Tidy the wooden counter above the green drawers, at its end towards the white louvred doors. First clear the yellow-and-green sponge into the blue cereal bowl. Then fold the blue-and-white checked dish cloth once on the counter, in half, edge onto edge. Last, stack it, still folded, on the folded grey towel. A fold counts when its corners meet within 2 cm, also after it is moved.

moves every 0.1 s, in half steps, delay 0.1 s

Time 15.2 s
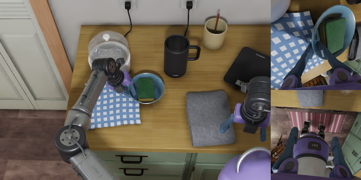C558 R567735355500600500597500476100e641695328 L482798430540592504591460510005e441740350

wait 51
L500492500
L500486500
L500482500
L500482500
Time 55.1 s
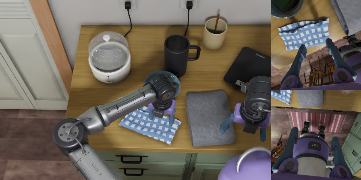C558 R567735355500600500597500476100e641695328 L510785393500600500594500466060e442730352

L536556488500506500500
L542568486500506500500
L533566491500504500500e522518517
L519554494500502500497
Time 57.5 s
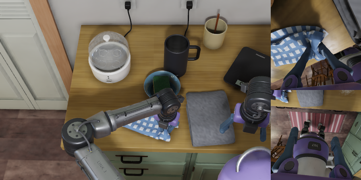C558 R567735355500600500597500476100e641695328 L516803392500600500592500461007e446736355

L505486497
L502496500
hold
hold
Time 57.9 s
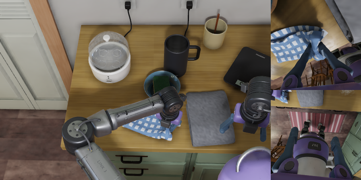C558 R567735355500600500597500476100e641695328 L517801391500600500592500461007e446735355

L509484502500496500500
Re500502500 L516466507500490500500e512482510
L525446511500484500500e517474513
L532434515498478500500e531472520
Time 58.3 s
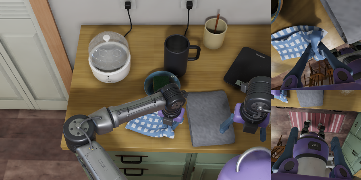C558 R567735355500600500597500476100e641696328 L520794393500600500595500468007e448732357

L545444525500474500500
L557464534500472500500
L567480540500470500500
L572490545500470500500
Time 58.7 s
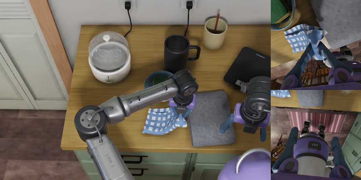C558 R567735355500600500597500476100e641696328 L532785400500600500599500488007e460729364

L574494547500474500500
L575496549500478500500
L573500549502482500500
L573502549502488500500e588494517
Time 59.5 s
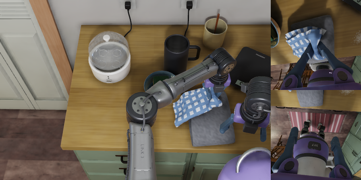C558 R567735355500600500597500476100e641696328 L563784417499600499600501501006e497728372

L550504493502536500500
L540504487502536498500
L529502481502536498500
L519502475502538500500
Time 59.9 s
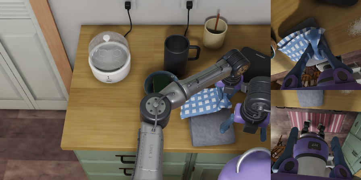C558 R567735355500600500597500476100e641696328 L572785414500600500596500474006e504730371

L514500472500538500500
L512500471500536500500
L512502471500536500500e500494502
L512502473500538500500
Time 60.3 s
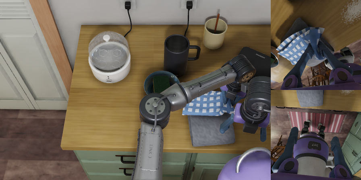C558 R567735355500600500597500476100e641696328 L575785408500600500585500448006e503729371

L508500472500536500500
L499502469498536500500
L493502469498536500500
L489502468500536500500
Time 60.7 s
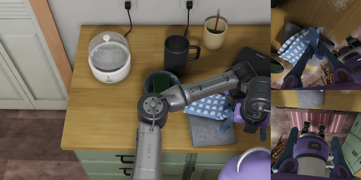C558 R567735355500600500597500476100e641696328 L575785401500600500568500426006e501729372

L487502468500536500500
L487502468500538500490
L485502469500538500500e473496500
L485502469498536500500e477492499
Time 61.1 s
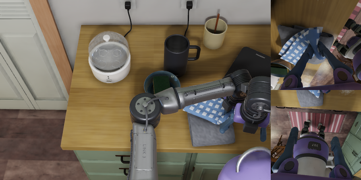C558 R567735355500600500597500476100e641695328 L572786394500600501544500410005e495730372

L480502474498536500500
L474502477500536500500
L471502480500536500500
L469504480498538500500
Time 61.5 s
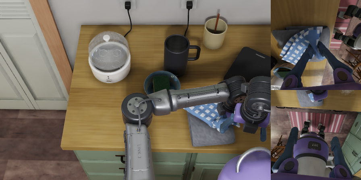C558 R567735355500600500597500476100e641696328 L567786389500600500519500402004e488729371

L467504481498538500500
L469506482500536500500
L473508488500530500500
L478512495500522502500
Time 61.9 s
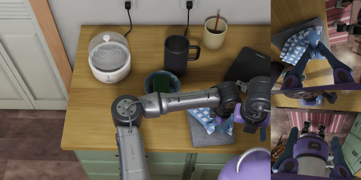C558 R567735355500600500597500476100e641696328 L560787385500600500493500400004e481731370

L490516502
L497518507500500500538
hold
L500498500500498500500
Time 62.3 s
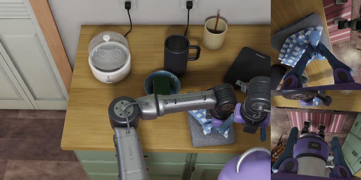C558 R567735355500600500597500476100e641696328 L559790386500600500489500401010e480732370

L500488498
L501484496
L501486496
L501490496
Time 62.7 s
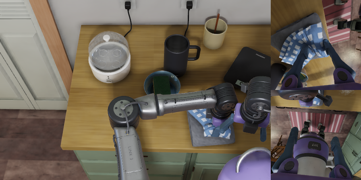C558 R567735355500600500597500476100e641696328 L559788385500600500490500401042e480731370

hold
hold
hold
L498488500500500500513
L496476499500500500528e498480498
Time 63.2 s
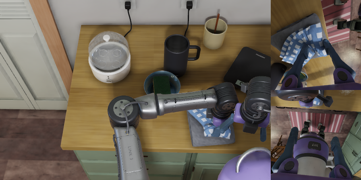C558 R567735355500600500597500476100e641696328 L559787385500600500490500401042e480730370

L492456500
L486442503500500500520
L472438514
L459440528500500500515
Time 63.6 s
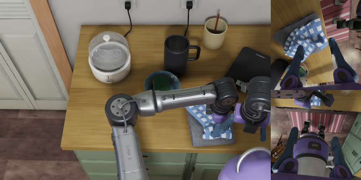C558 R567735355500600500597500476100e641696328 L556776385500600500490500401086e477725369

L447444539
L443448539
L451456536
L461466529
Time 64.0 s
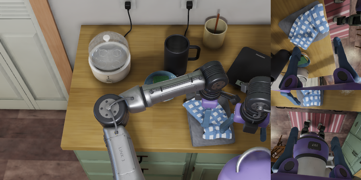C558 R567735355500600500597500476100e641696328 L545764393500600500490500401099e470721366

L477482517
L491494506
Le500490498
hold
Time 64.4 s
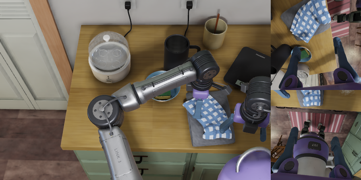C558 R567735355500600500597500476100e641696328 L541761397500600500490500401099e468719366

L500500500
hold
L500502502500498500492
L502510508500492500500
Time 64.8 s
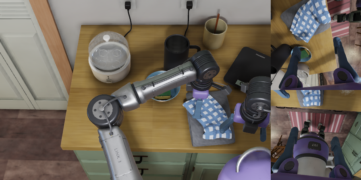C558 R567735355500600500597500476100e641696328 L541761397500600500490500400099e468719366

L505522515500484500484
L508536527500476500500
L509546533500468500492
L510548535500464500500
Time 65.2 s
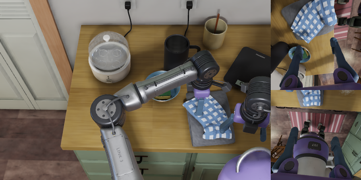C558 R567735355500600500597500476100e641696328 L542768402500600500508500400075e471722367

L510548537500464500492
L512550536500464500500
L510550537502464500493
L512548536502464500500
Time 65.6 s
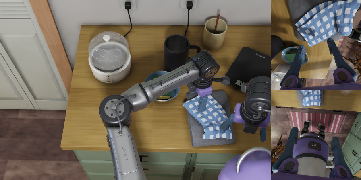C558 R567735355500600500597500476100e641696328 L545779410500600500535500406060e476727369

L510548535500466500500
L508546527500474500500e522516505
L504544520502482500500e515514505
L504538509502490500500e504516501
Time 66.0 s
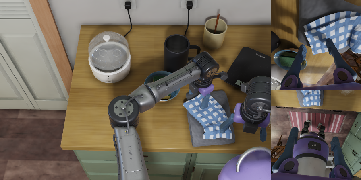C558 R567735355500600500597500476100e641696328 L546789416500600500553500415060e481731370

L500532502502498500486e502514500
L502518498
L503506493500500500477
L505498493
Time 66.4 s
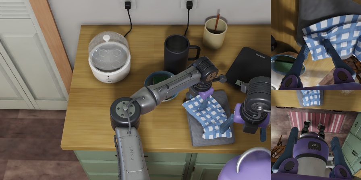C558 R567735355500600500597500476100e641696328 L547794416500600500555500416036e481733370

L506502490500500500490
L506502490500500500490
L506502490500500500490
L506502490500500500490
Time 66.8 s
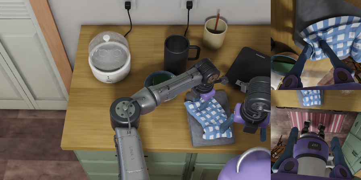C558 R567735355500600500597500476100e641696328 L548794414500600500555500416016e481733370

L506502490500500500492
L506502490500500500492
L506502490500500500495
L506502492500500500495
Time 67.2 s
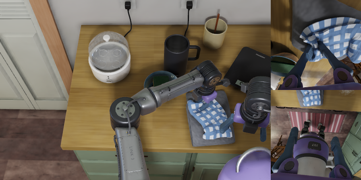C558 R567735355500600500597500476100e641696328 L550794411500600500555500416009e481734370

L505502495500500500495
L502500498
L498496500
L495484507
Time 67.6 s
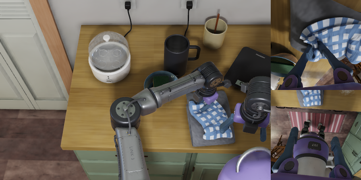C558 R567735355500600500597500476100e641696328 L550794411500600500555500416007e481734370

L492472512
L491470514
L492478510
L497488505
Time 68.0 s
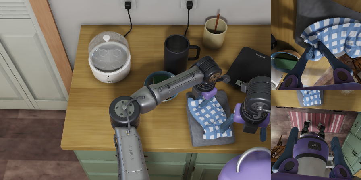C558 R567735355500600500597500476100e641696328 L548788413500600500555500416007e481731370

hold
hold
hold
L505500503500508500500
L510500508500518500500
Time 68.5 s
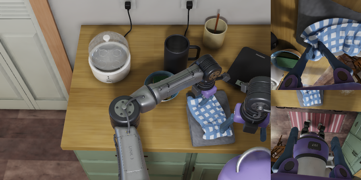C558 R567735355500600500597500476100e641696328 L548788414500600500554500416007e481731370

L515500511500526500500
L519500512500534500500
L521500512500536500500
L521500512500538500500e530492504
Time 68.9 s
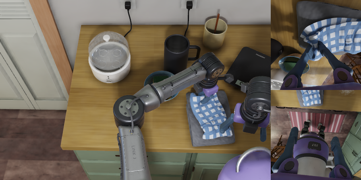C558 R567735355500600500597500476100e641696328 L552788416500600500535500406007e486732371

L521500512500538500500e527492502
L521500512502536500500
L518504508502532500500
L513508505500526500500
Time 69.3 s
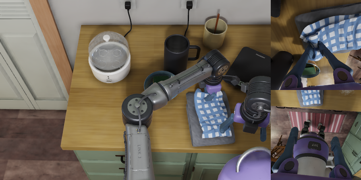C558 R567735355500600500597500476100e641696328 L556788418500600500509500400007e492731372

L506510501500510500500
L501512494500496500535
hold
L500498500
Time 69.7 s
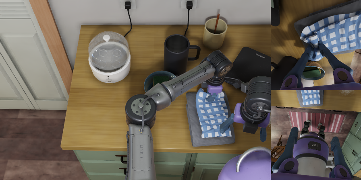C558 R567735355500600500597500476100e641696328 L558790418500600500504500400010e492732372

L501490504
L501482506500500500518
L499466504
L496450499500500500519
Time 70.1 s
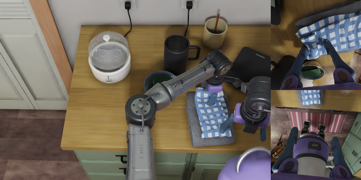C558 R567735355500600500597500476100e641696328 L558787419500600500503500400058e493731372

L489436486
L479428472500500500520
L463432453e442462490
L449440438500500500511
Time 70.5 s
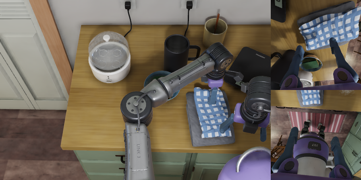C558 R567735355500600500597500476100e641696328 L554773415500600500503500400092e485723370

L446448432
L451454439
L468470460
L486486483
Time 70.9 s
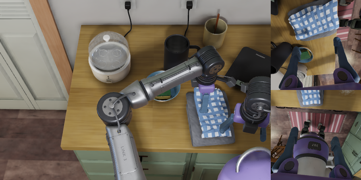C558 R567735355500600500597500476100e641696328 L544762401501600501503501400100e471720367

L497496495
hold
hold
L510506508498500500483
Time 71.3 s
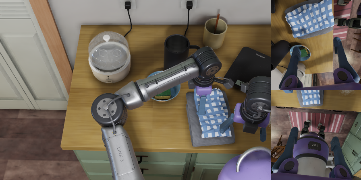C558 R567735355500600500597500476100e641695328 L543761400500600500504500400100e471719367

L524514517498500500466
L544524531500500500500
L561532544502500500460e567506516
L571538550502500500482e584508516
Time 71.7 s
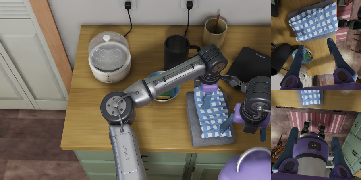C558 R567735355500600500597500476100e641696328 L551766406500600500503500400050e481721369

L573538551500500500492
L569538550
L562534546
L544524533
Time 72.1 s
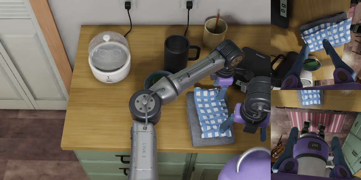C558 R567735355500600500597500476100e641696328 L566774417500600499503499400042e502725371

L527514521
L512506510
hold
hold
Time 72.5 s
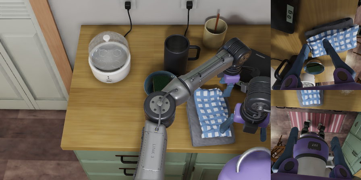C558 R567735355500600500597500476100e641696328 L570775420500600499503499400042e507726371

hold
L491490498502500500518
L482476492502500500530
L465458483500498500500
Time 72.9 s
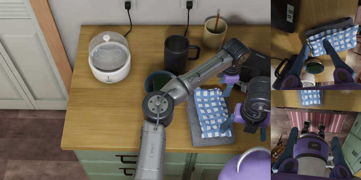C558 R567735355500600500597500476100e641696328 L568773419500600501503501400050e504725371

L453444474498498500529e442468499
L441448466500496500500
L432458460500490500506
L424472456498486500500
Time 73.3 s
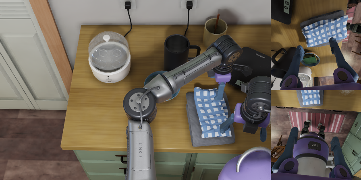C558 R567735355500600500597500476100e641696328 L556762412500600501508501400085e488719370

L421480450498484500506
L421484448498482500500
L421484448498482500506e414492472
L421484448498482500500e417492468
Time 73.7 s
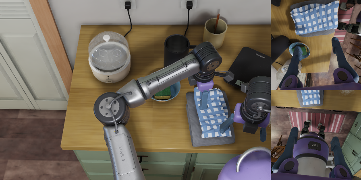C558 R567735355500600500597500476100e641696328 L539758401500600501520501402097e468718365

L421484448498482500503e418500463
L423484450498484500500e426502461
L428486455498484500500e433498460
L447490467498488500500e452504470
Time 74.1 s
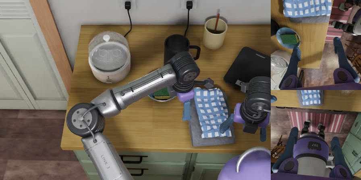C558 R567735355500600500597500476100e641696328 L522755390500600501533501405100e451718357

L467494479498492500500e473504481
L486498491
L495500497
L500500500
